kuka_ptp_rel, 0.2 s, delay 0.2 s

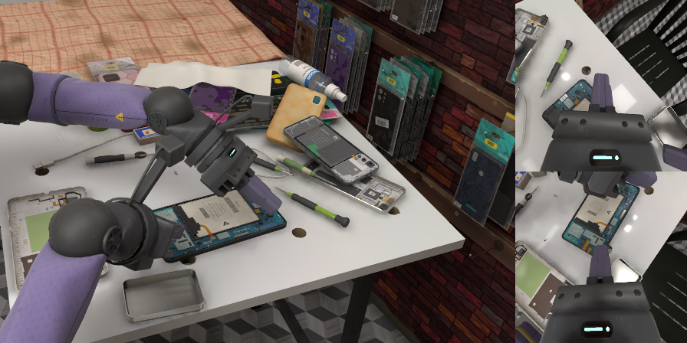R joints 39 35 -28 120 -135 68 6, 446 -68 63, 61 51 -60, 64 -77 0, 0. L joints 75 8 -58 58 -122 42 -6, 582 -56 61, 60 -58 -56, -69 -72 0, 0. Torso joints 201. Camera 300 -595 551, 35 73 -59, 92 -39 7

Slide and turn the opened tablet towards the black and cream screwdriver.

R: PTP_REL {A1 0.21, A2 -0.74, A3 -0.58, A4 -1.20, A5 -0.55, A6 -0.58, A7 -0.44}
L: PTP_REL {A1 -0.27, A2 -0.45, A3 -0.10, A4 -0.93, A5 0.14, A6 -0.67, A7 -0.61}
